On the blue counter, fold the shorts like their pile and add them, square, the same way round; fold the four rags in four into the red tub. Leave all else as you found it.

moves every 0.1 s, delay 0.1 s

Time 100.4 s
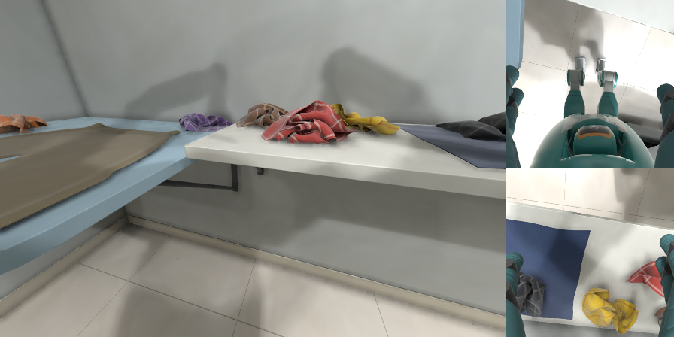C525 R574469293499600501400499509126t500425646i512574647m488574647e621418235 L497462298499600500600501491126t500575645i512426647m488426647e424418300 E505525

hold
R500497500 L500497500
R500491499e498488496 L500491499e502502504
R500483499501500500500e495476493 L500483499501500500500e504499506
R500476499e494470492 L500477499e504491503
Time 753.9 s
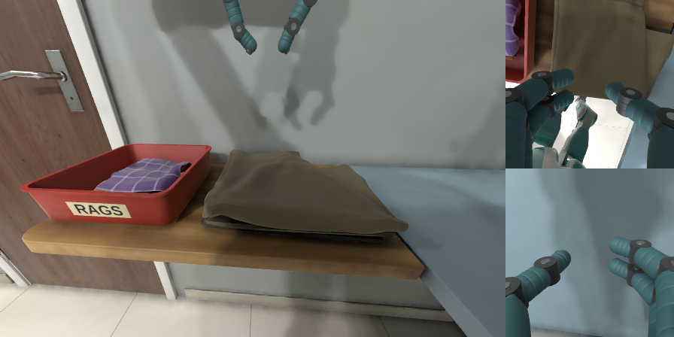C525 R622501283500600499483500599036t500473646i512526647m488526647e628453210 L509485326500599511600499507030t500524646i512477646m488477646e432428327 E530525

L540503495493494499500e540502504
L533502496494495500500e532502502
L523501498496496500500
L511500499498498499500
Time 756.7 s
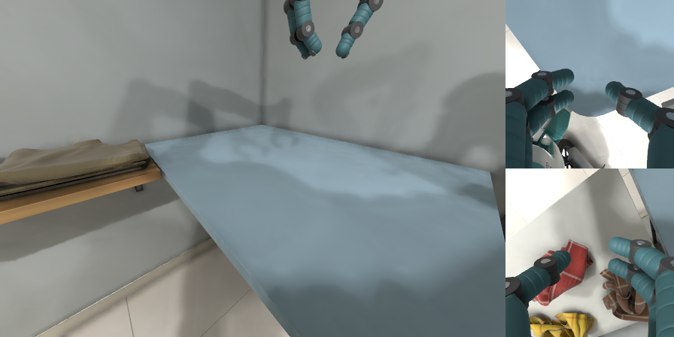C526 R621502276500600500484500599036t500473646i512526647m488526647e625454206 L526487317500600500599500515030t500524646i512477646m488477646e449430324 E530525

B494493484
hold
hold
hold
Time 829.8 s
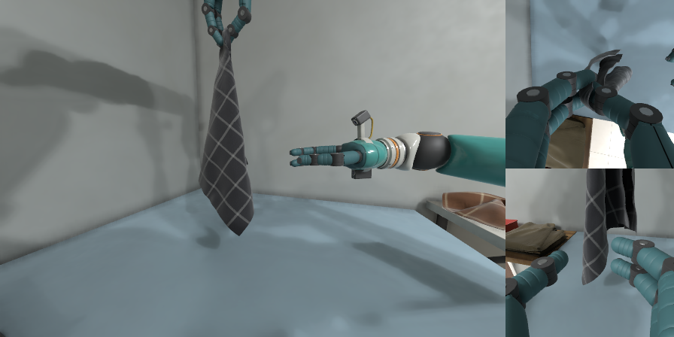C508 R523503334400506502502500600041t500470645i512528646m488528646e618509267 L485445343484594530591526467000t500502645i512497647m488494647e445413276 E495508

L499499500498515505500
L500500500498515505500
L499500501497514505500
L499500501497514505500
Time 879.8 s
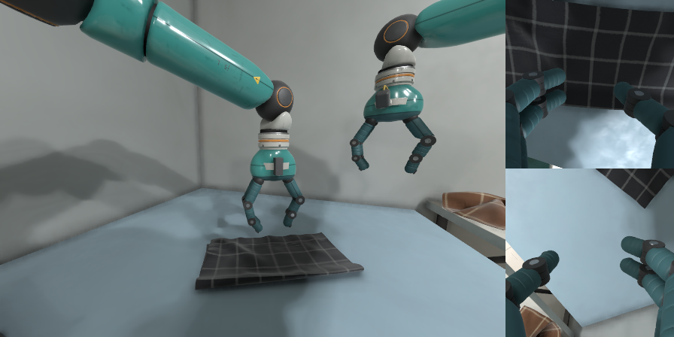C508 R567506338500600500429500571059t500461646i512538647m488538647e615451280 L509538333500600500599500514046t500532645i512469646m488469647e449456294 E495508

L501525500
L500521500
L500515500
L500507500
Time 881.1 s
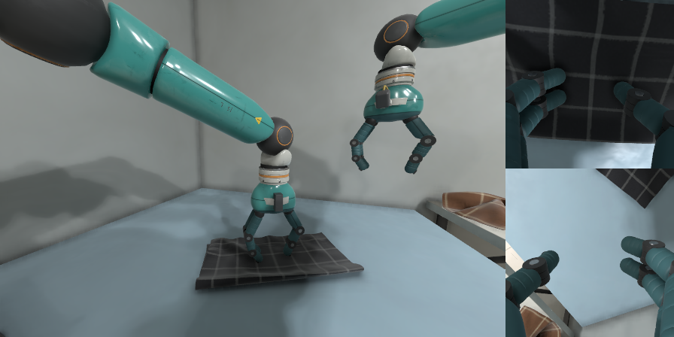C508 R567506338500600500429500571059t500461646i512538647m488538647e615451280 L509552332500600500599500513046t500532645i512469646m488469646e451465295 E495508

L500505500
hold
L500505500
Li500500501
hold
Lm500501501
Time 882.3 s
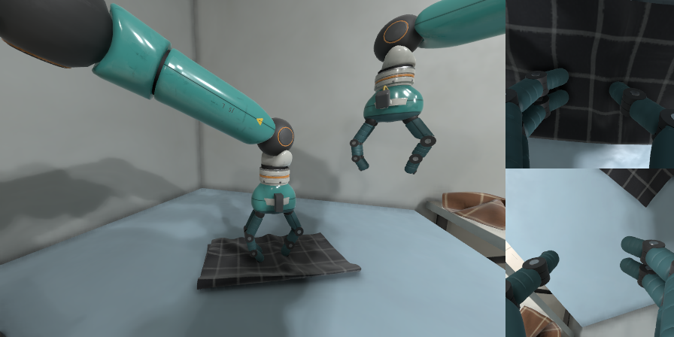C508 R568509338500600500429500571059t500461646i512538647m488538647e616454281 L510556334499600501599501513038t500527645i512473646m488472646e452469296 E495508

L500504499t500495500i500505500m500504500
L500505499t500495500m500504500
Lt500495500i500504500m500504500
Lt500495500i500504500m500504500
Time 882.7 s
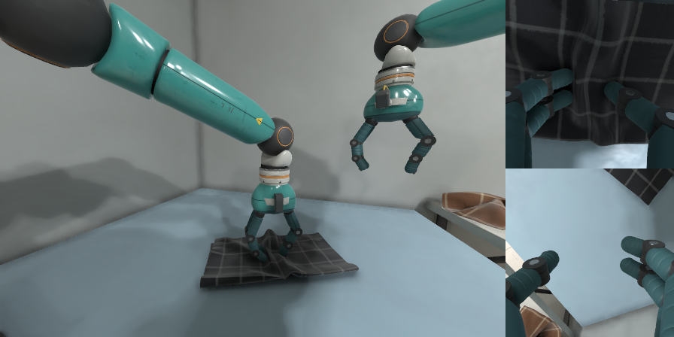C508 R567506338500600500429500571059t500461646i512538647m488538647e615451281 L509552333499600501599501513028t500522645i512477646m488477646e451465295 E495508

Lt500495500i500504500m500504500
Li500504500
Lt500496501i500504501m500504501
Lt500496501i500504501
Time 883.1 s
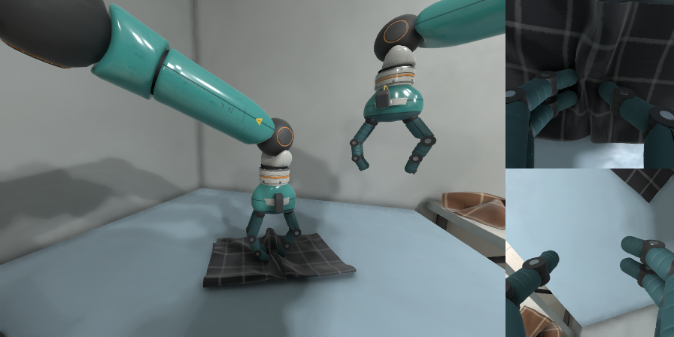C508 R568509338500600500429500571059t500461646i512538647m488538647e616454281 L510556334500600501599500513019t500517645i512481646m488480646e452469296 E495508

Lt500495500i500504500m500504500
Lt500494500i500505500m500505500
Lt500494500i500505500m500505500
Lt500495500i500505500m500504500
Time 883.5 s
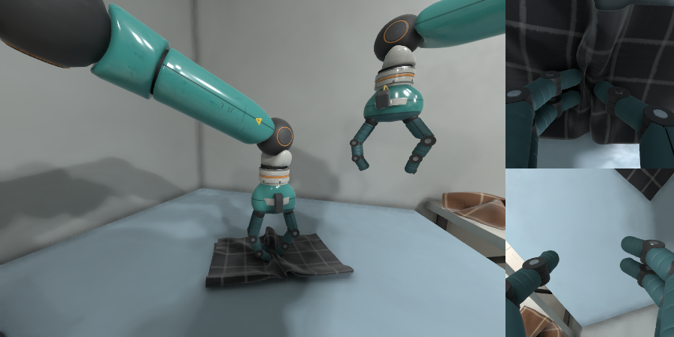C508 R568509338500600500429500571059t500461646i512538647m488538647e616454281 L510556334500600501599500513010t500512646i512485646m488484646e452469296 E495508

Lt500495500i500505500m500505500
Lt500495500i500505500m500505500
Lt500500499i500505500m500505500
L499505499i500506500m500506500
Lt500497499i500503499m500502499
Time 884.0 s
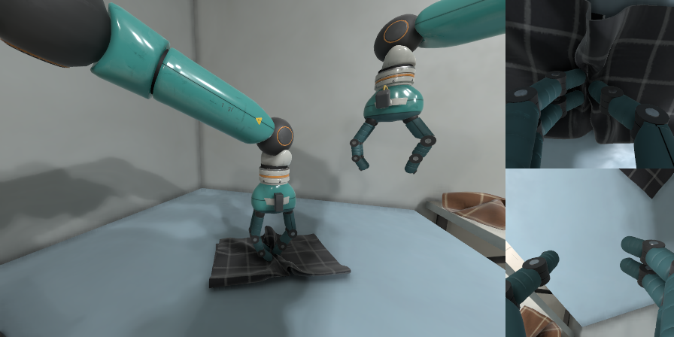C508 R568509338500600500429500571059t500461646i512538647m488538647e616454281 L510556334500600501599500513003t500508646i512488647m488488647e452469296 E495508

Lt500486494i500509496m500509496
L501504500t500475487i500516491m500516491
Lt500470481i500523487m500522488
L499505499i500522488m500521489
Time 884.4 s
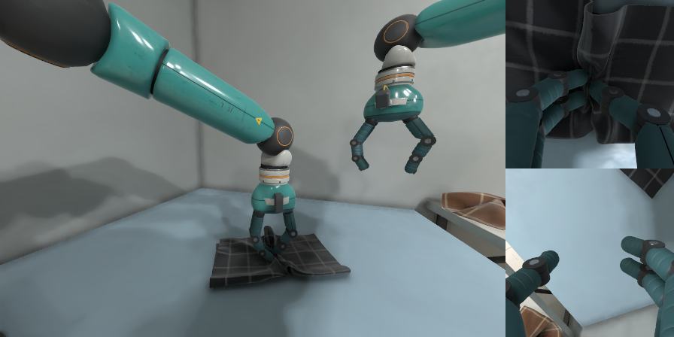C508 R568509338500600500429500571059t500461646i512538647m488538647e616454281 L510556334500600501599500513000t500507645i512490647m488490646e452469296 E495508

hold
L498505499499500500500
hold
hold
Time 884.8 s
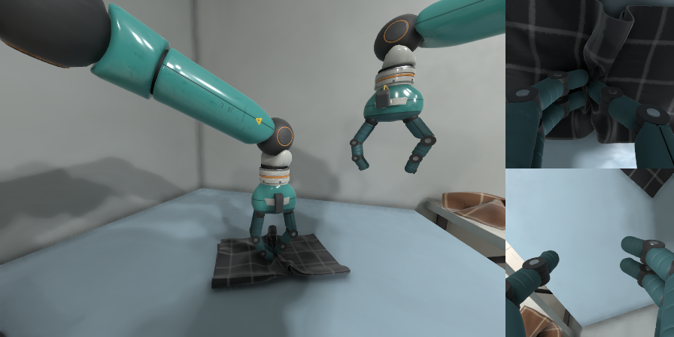C508 R568509338500600500429500571059t500461646i512538647m488538647e616454281 L510556334500600501599500513000t500507645i512491646m488491646e452469296 E495508

hold
L499506499
hold
hold
L498505499
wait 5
L499506499
hold
hold
L499500500
L499498499
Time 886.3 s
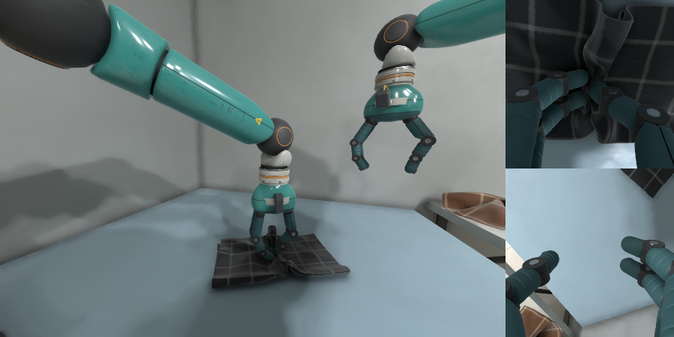C508 R568509338500600500429500571059t500461646i512538647m488538647e616454281 L510556334500600501599500513000t500507645i512491646m488491646e452469296 E495508

L499494499
L499488500
R500500500 L500484500
L500485500t500473483
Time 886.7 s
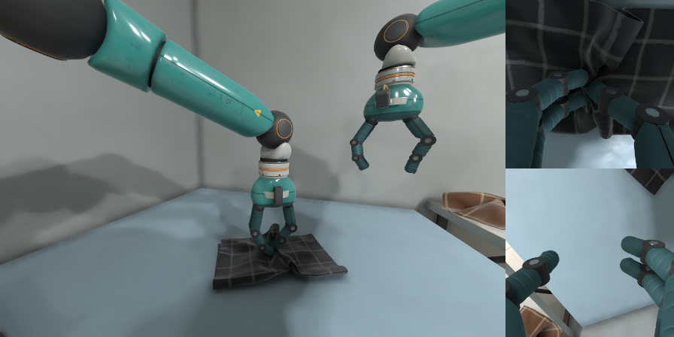C508 R567506337500600500429500571059t500461646i512538647m488538647e615451280 L509548332500600500599500513000t500506645i512491646m488491646e450463295 E495508

L499485500
L499485500
L500485500499500500500
L500485499
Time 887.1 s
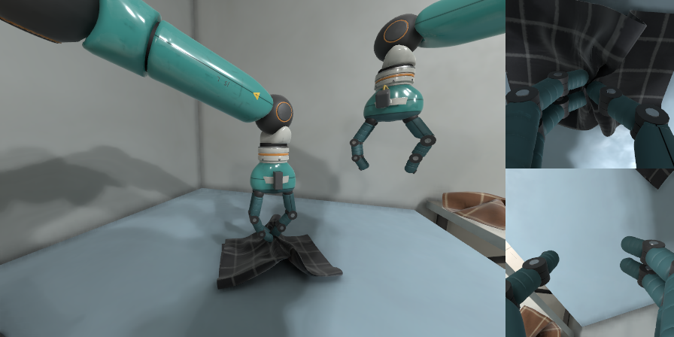C508 R567506338500600500429500571059t500461646i512538647m488538647e615451280 L509541332500600500599500513000t500506645i512491646m488491646e449459295 E495508

L500485500
L500486500
L500489500
L500492500
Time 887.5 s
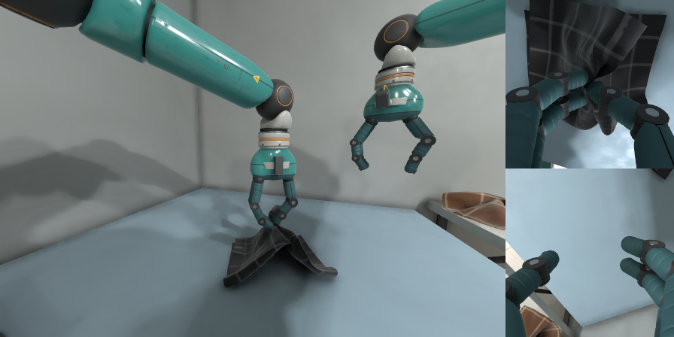C508 R567506338500600500429500571059t500461646i512538647m488538647e615451280 L509535332500600500599500513000t500506645i512491646m488491646e448456294 E495508

L500496500
hold
L500500500
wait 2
L500496499
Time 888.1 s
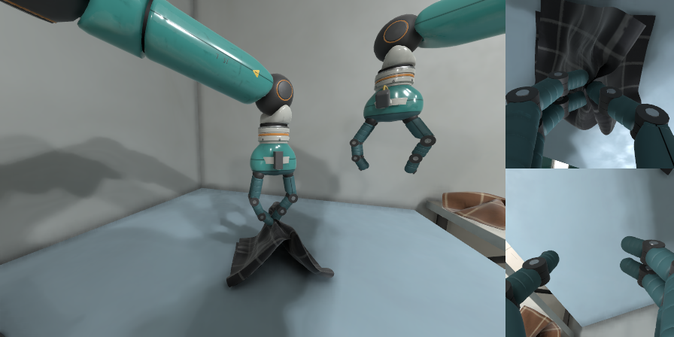C508 R567506338500600500429500571059t500461646i512538647m488538647e615451280 L509533332500600499599500513000t500506645i512491646m488491646e448455294 E495508

L499492499
L499488499
L499485499500499500500
L499483500
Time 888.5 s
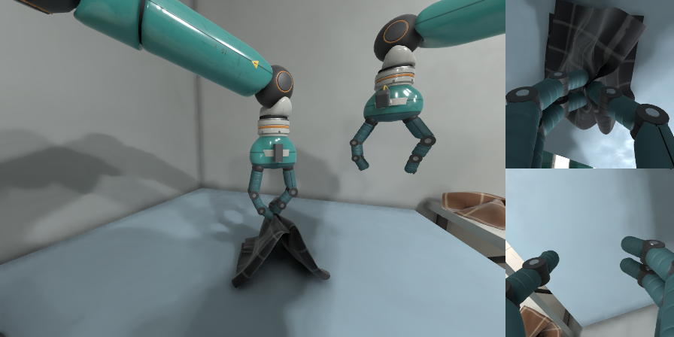C508 R567506338500600500429500571059t500461646i512538647m488538647e615451280 L508529332500600499599500513000t500506645i512491646m488491646e447453294 E495508

L498482499500499500500
L499483499500499500500
L499483499
L499482499500499500500
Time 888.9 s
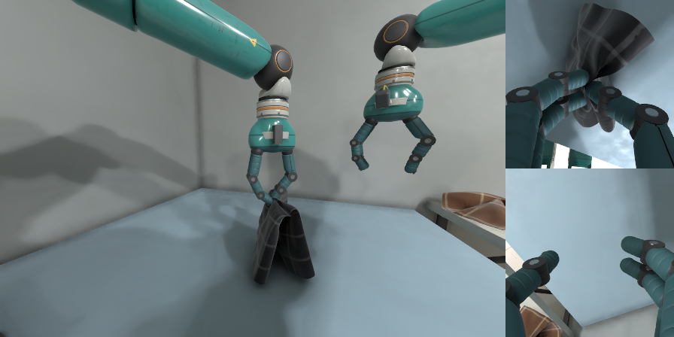C508 R567506338500600500429500571059t500461646i512538647m488538647e615451280 L508520332500600500599500515000t500505644i512491646m488491645e446447293 E495508

L499482499
L498483499500499501500
L498483499
L497484498500498500500
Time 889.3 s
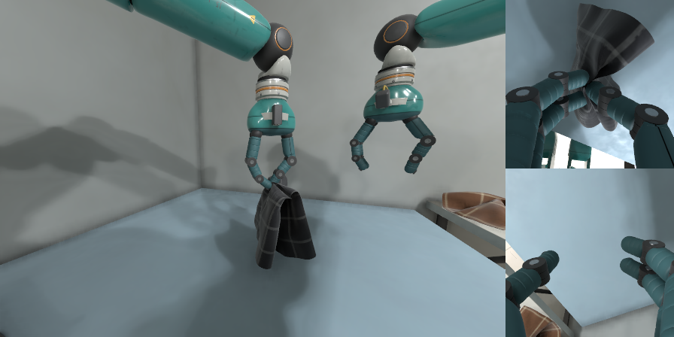C508 R567506338500600500429500571059t500461646i512538647m488538647e615451280 L507514331499600500599501516000t500505644i512491646m488491645e445444292 E495508

L495485497500497500500
L492487496500496500500e491489496
L489490494500496500500e489488496
L487491493500495500500
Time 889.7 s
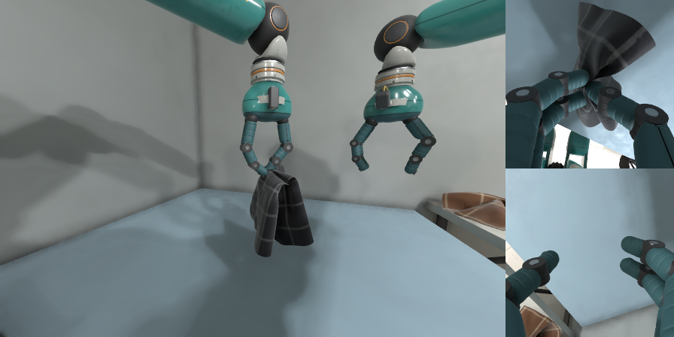C508 R567506338500600500429500571059t500461646i512538647m488538647e615451280 L504507330499600500598500521000t500505644i512491646m488491645e443440291 E495508

L487492493499495500500
L487489494500495500500
L487490493500495500500
L487491493500495500500
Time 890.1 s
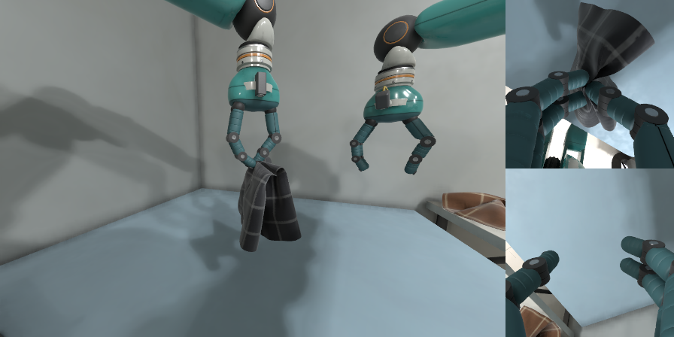C508 R567506338500600500429500571059t500461646i512538647m488538647e615451280 L499503326500600500596500528000t500505644i512491646m488491645e436436289 E495508

L487491493499495500500
L487490493499495500500
L487490494500495500500
L487491493500495500500
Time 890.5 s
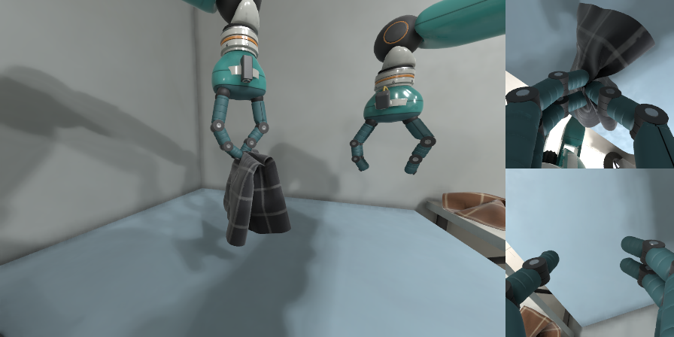C508 R567506338500600500429500571059t500461646i512538647m488538647e615451280 L493499323500600500593500536000t500505644i512491646m488491645e430432286 E495508

L487491493500495500500
L487490494500495500500
L487490494500495501500
L487490493499495501500i500521489
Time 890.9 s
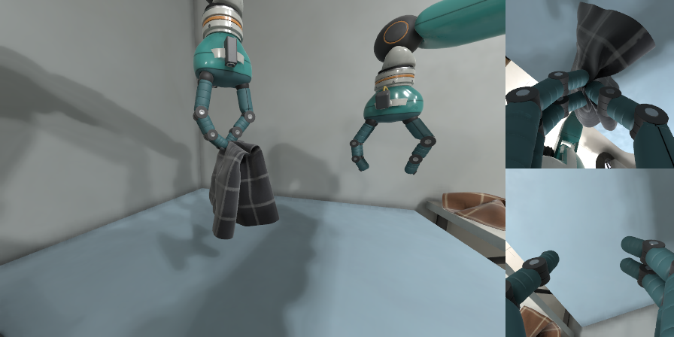C508 R567506338500600500429500571059t500461646i512538647m488538647e615451280 L487495320500600500590500543000t500505644i512491646m488491645e423429283 E495508

L488491493499495500500
L490493495500496500500
L493495497500497500500
L496497498
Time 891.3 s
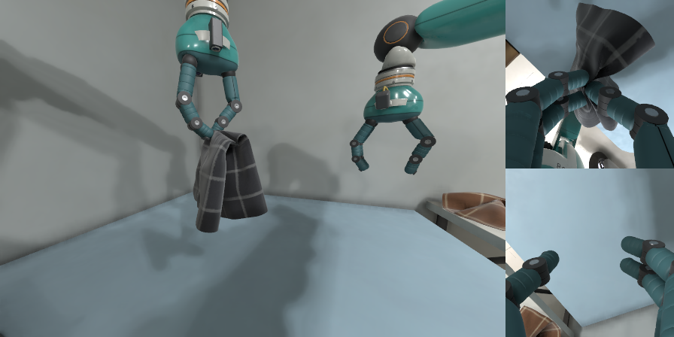C508 R567506338500600500429500571059t500461646i512538647m488538647e615451280 L482491318500600500587500549000t500505644i512491646m488491645e419427280 E495508

hold
hold
hold
hold
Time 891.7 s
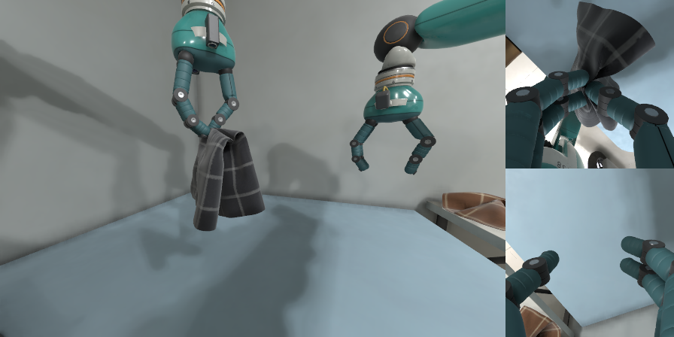C508 R567506338500600500429500571059t500461646i512538647m488538647e615451280 L481491317500600500587500550000t500505644i512491646m488491645e418426280 E495508

hold
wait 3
B500500501
B500500507
B500499519
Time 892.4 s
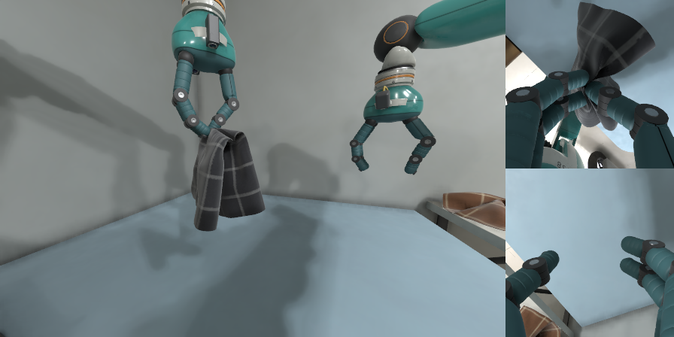C508 R567506338500600500429500570059t500461646i512538647m488538647e615451280 L481491317500600500587501550000t500505644i512491646m488491645e418426280 E495508

B500499532
B499499543
B499498553
B499498562
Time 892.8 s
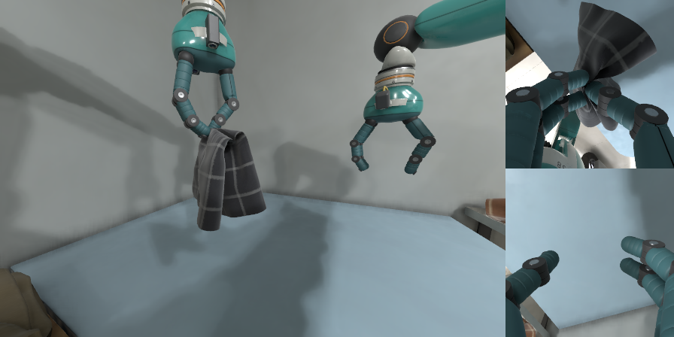C508 R565509337500600500428500570059t500461646i512538647m488538647e615453278 L479494316500600500586501551000t500505644i512491646m488491645e417429279 E495508

B499498568
B499497573
B499497574
B499498574
